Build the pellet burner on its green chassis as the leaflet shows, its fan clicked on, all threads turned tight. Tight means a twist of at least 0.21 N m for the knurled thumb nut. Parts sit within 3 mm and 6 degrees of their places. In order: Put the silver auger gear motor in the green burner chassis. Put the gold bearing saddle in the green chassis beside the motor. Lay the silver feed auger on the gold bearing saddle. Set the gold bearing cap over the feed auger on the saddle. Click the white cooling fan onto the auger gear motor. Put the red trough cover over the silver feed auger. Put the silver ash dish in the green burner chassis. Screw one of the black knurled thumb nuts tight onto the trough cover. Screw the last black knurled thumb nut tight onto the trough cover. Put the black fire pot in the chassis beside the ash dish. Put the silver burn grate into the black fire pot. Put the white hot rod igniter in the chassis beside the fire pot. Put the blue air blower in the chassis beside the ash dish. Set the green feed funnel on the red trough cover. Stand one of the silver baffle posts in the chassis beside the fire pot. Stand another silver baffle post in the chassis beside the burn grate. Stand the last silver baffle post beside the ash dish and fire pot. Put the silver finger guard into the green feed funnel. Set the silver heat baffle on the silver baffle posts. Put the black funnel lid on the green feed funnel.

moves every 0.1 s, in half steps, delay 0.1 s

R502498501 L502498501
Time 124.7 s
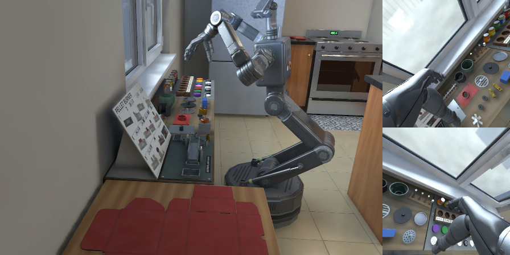C520 R521569776500600500407500536096t515488623i521606624m504606625r487607622l472604602e570530842 L514567686500600500593500464096t515512623i521394624m504394625r487393622l472396602e570571631

B500501501
B499505503
B499510506
B498516509
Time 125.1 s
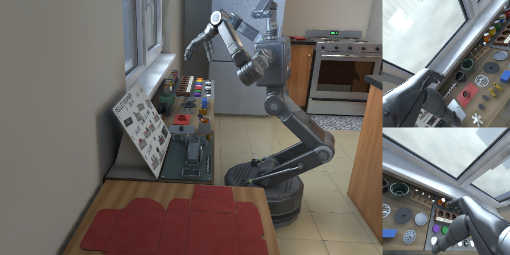C520 R520569774500600500406500535096t515488623i521606624m504606625r487607622l472604602e569530839 L514566684500600500594500465096t515512623i521394624m504394625r487393622l472396602e571571629

B497521513
B496527516
B496531518
B495535520
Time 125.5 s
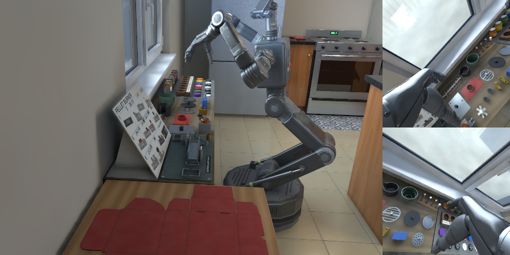C520 R517569760500600500405500531096t515488623i521606624m504606625r487607622l472604602e565530830 L514567670500600500595500468096t515512623i521394624m504394625r487393622l472396602e574571620

B494540524
B494544526
B493547528
B492550530
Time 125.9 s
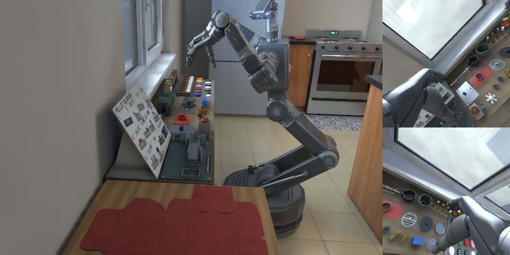C520 R513569731500600500403500524096t515488623i521606624m504606625r487607622l472604602e554530803 L518567641500600500597500476096t515512623i521394624m504394625r487393622l472396602e581571594

B492554532
B492556533
B491558535
B490560536
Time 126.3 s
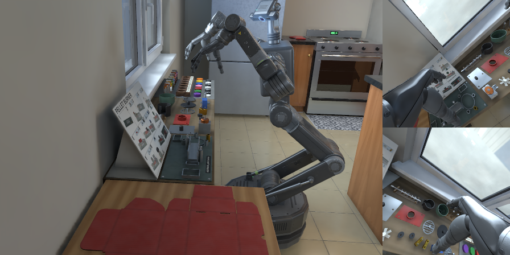C520 R512569701500600500401500515096t515488623i521606624m504606625r487607622l472604602e547530780 L524567612500600500599500485096t515512623i521394624m504394625r487393622l472396602e590571574

B490562537
B490563537
B491562537
B491563538
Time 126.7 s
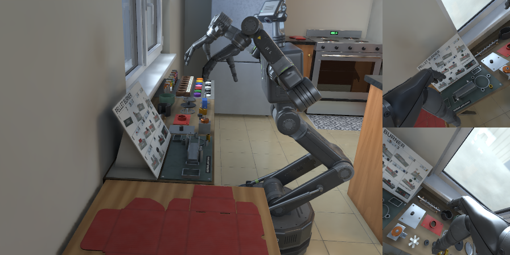C520 R514569662500600500400500504096t515488623i521606624m504606625r487607622l472604602e541530745 L535567575500600500600500496096t515512623i521394624m504394625r487393622l472396602e605571545

B490562538
B490563537
B491560536
B491558535
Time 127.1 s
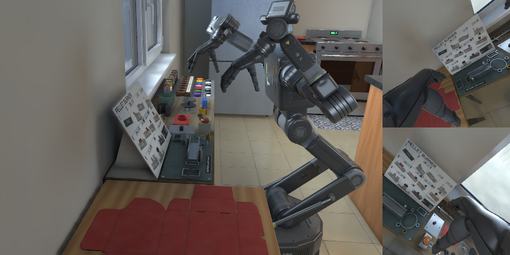C520 R521569618500600500400500492096t515488623i521606624m504606625r487607622l472604602e537530700 L553567534500600500600500508096t515512623i521394624m504394625r487393622l472396602e628571510

L500496506 B491557534
B492555532
B492551530
B493548529
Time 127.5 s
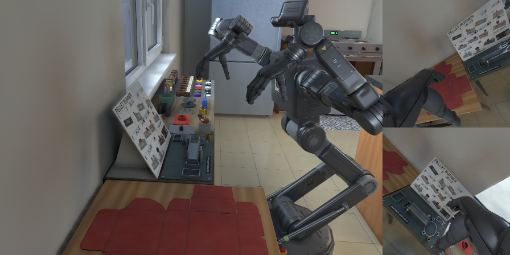C520 R529569589500600500401500483096t515488623i521606624m504606625r487607622l472604602e538530675 L569567508500600500599500517096t515512623i521394624m504394625r487393622l472396602e643571493

B493545527
B494541524
B495536521
B496532519
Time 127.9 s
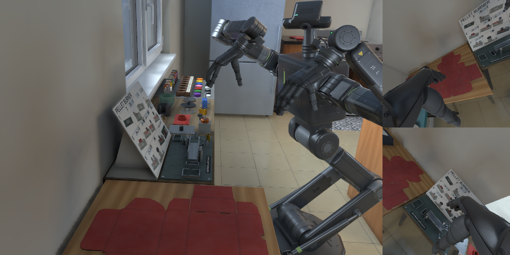C520 R540569561500600500403500475096t515488623i521606624m504606625r487607622l472604602e541530644 L586567484500600500597500525096t515512623i521394624m504394625r487393622l472396602e663571473

B496528517
B497523514
B498517510
B498512507
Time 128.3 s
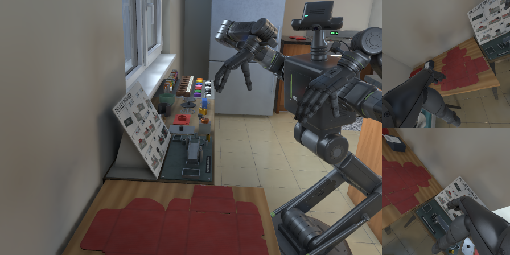C520 R546569548500600500404500471096t515488623i521606624m504606625r487607622l472604602e544530631 L595567472500600500596500529096t515512623i521394624m504394625r487393622l472396602e673570464

B499507504
hold
hold
hold
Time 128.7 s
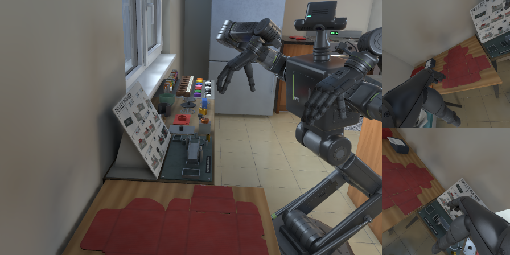C520 R547569546500600500405500470096t515488623i521606624m504606625r487607622l472604602e544530628 L597567471500600500595500530096t515512623i521394624m504394625r487393622l472396602e675570463

hold
hold
hold
hold
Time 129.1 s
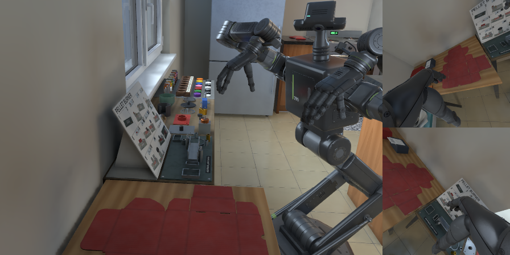C520 R546569546500600500405500470096t515488623i521606624m504606625r487607622l472604602e544530628 L597567471500600500595500530096t515512623i521394624m504394625r487393622l472396602e675571463

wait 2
Ri501500500r500495501
Rm501500500r500472499l501485506
Ri502500500m502500500r501441477l505454502
Rr502443452l507438477
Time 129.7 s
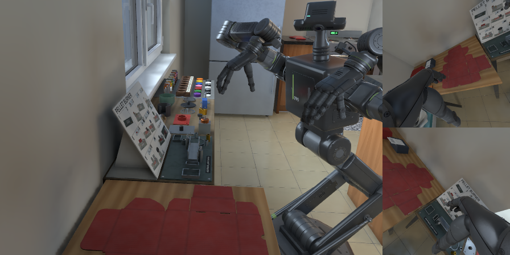C520 R546569546500600500405500470096t515488623i522605624m505606625r487585622l473594607e544530628 L597567471500600500595500530096t515512623i521394624m504394625r487393622l472396602e675571463

Rr504469449l505456453
Rl502484461
Rl501500480
hold
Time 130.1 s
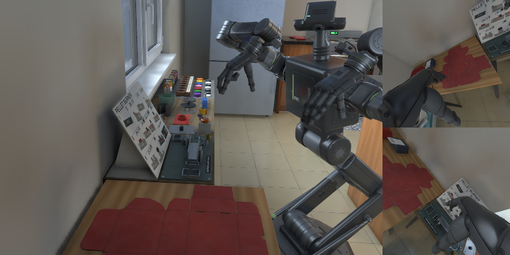C520 R546569546500600500405500470096t515488623i523606624m506606625r490540569l478538566e544530628 L597567471500600500595500530096t515512623i521394624m504394625r487393622l472396602e675571463

Rr500500499
R502500504500500497500l500500499
R503506505498500493500l500500499
R506512505496500486500e494508508
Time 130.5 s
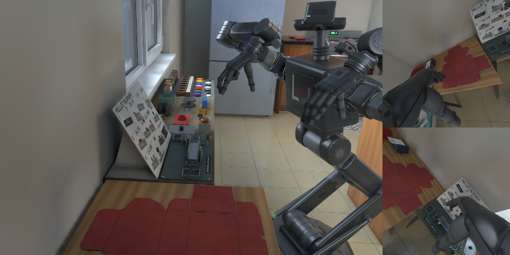C520 R547569546501600500405501470096t515488623i523606624m506606625r490540566l479539560e544530628 L597567471500600500595500530096t515512623i521394624m504394625r487393622l472396602e675571463

R509516508494502479500e491508516
R512520510492502472500e491508523
R518522513489504467500e487514528
R522524514487504460500e485518537
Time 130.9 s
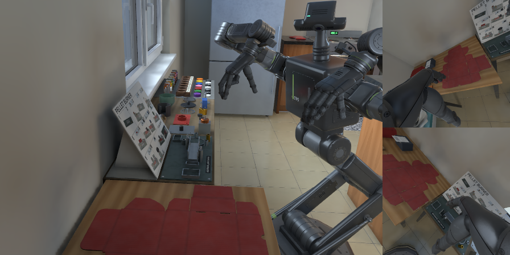C520 R549573547516599496405514471096t515488623i523606624m506606625r490540566l479539560e543532631 L597567471500600500595500530096t515512623i521394624m504394625r487393622l472396602e675571463

R530522515483506452500e483522538
R534520516483510443500e482526545
R535512517481514439500e484526550
R538506517479518432500e483534557
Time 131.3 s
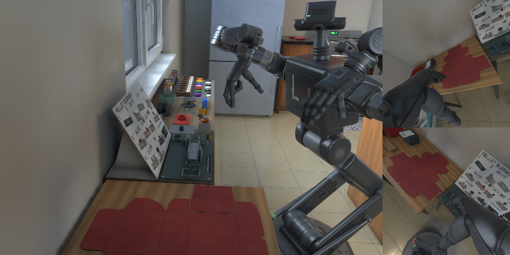C520 R557577549552584481416546473096t515488623i523606624m506606625r490540566l479539560e539537642 L597567471500600500595500530096t515512623i521394624m504394625r487393622l472396602e675571463

R537492515476522427500e485538564
R531478516474528420500e487542568
R521466515473534417500e492542574
R508452515473540411500e496546578
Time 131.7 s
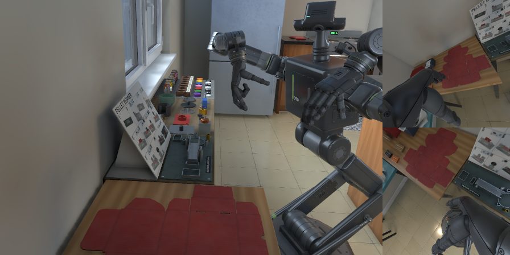C520 R564574550578549461440576475096t515488623i523606624m506606625r490540566l479539560e536543652 L597567471500600500595500530096t515512623i521394624m504394625r487393622l472396602e675571463

R491444516474546407500e502544581
R469438518475550403500e507550582
R441438523476556398500e514550588
R413440531478560397500e521546586
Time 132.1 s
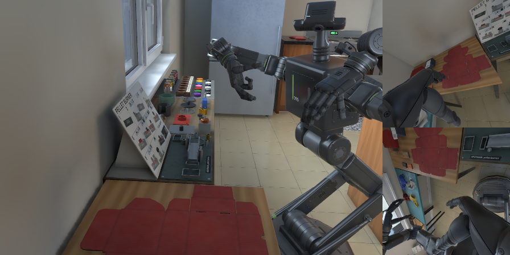C520 R561560552572489432488595471096t515488623i523606624m506606625r490540566l479539560e537552668 L597567471500600500595500530096t515512623i521394624m504394625r487393622l472396602e675571463

R389452544480564394500e528546587
R368472556483566394500e534546584
R353498571486570391500e541546582
R344526588488572390500e548540580
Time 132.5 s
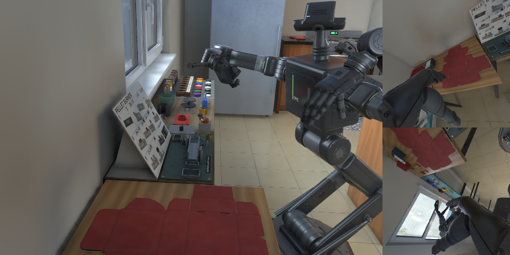C520 R536551560511446416537580453096t515488623i523606624m506606625r490540566l479539560e542561685 L597567471500600500595500530096t515512623i521394624m504394625r487393622l472396602e675571463

R347556606491572390500e555536581
R355580621492572389500e559530576
R376594631491570390500e559524566
R400600633490568392500
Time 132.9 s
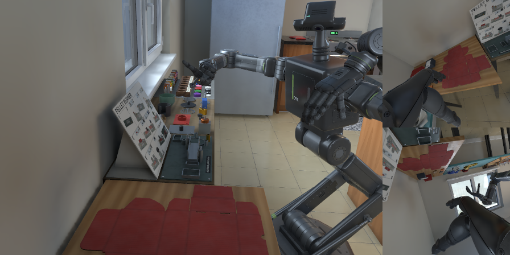C520 R500566585428469438552534422096t515488623i523606624m506606625r490540566l479539560e555569704 L597567471500600500595500530096t515512623i521394624m504394625r487393622l472396602e675571463

R425600631489566393500
R452598624487562395500
R478588615486558399500e547502537
R504582603487554405500
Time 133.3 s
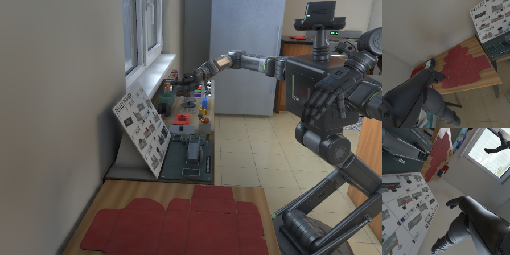C520 R488588611407528476524497403096t515488623i523606624m506606625r490540566l479539560e566570713 L597566471500600500595500530096t515512623i521394624m504394625r487393622l472396602e675571463

R524574592486550409500
R539564581486548415500
R551552567486544420500
R560540553487538426500
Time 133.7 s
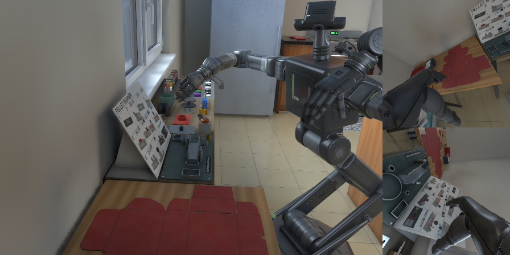C520 R495602627430571496490484402096t515488623i523606624m506606625r490540566l479539560e572570717 L597566471500600500595500530096t515512623i521394624m504394625r487393622l472396602e675571463

R563528543490534431500
R564520536492530438500
R560512528493524447500
R557508522493520452500
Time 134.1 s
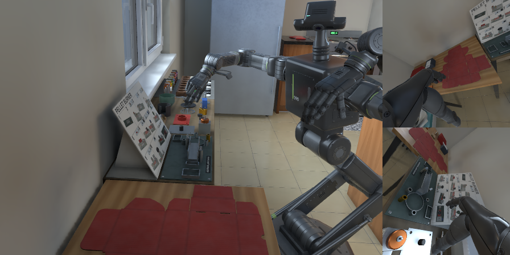C520 R509609636468595501461488409096t515488623i523606624m506606625r490540566l479539560e577569720 L597566471500600500595500530096t515512623i521394624m504394625r487393622l472396602e675571463

R551504517495518459500
R542502515497514466500
R532498512498510475500
R523498507499506483500
